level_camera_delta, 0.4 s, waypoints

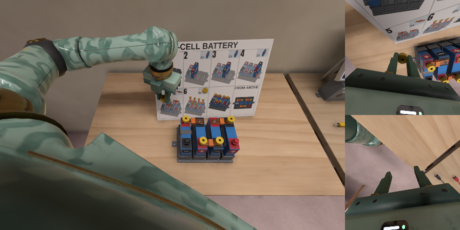R 474 421 57, 1 100 1, 58 -1 82, 60. L -33 438 346, -1 100 0, 90 0 -45, 23. Base. Camera 608, 0 85 53, 100 0 0

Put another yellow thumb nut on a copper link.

R500500500500500500500 L601483445499449499478 B500500500
